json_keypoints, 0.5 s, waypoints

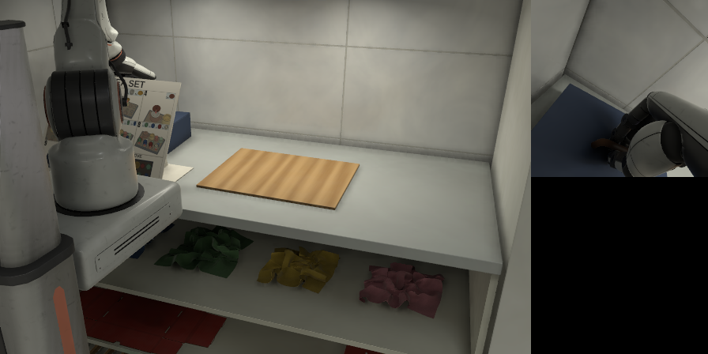R 708 402 108, -3 -2 -100, 100 -7 -3, 0, tips 22 55 176, 34 74 177, 9 73 178, -14 58 88, -30 56 80. Base. Camera -620 -633 580, 84 36 -40, 39 -92 0
{"arm": {"points": [710.8, 404.7, 228.1, 697.7, 402.9, 108.4, 717.6, 401.5, 107.9], "thumb": [21.7, 55.0, 176.2], "index": [33.7, 73.7, 177.5], "middle": [9.3, 72.7, 177.9], "ring": [-13.9, 58.4, 88.1], "little": [-30.2, 56.2, 79.5]}, "base": [0.0, 0.0, 0.000]}

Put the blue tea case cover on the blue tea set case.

{"arm": {"points": [710.6, 404.8, 228.1, 691.7, 403.4, 108.6, 723.2, 401.2, 107.8], "thumb": [21.6, 47.2, 176.1], "index": [33.6, 83.5, 177.4], "middle": [9.3, 84.6, 177.9], "ring": [-13.8, 57.5, 90.1], "little": [-30.2, 56.2, 81.5]}, "base": [-0.2, 0.2, 0.000]}
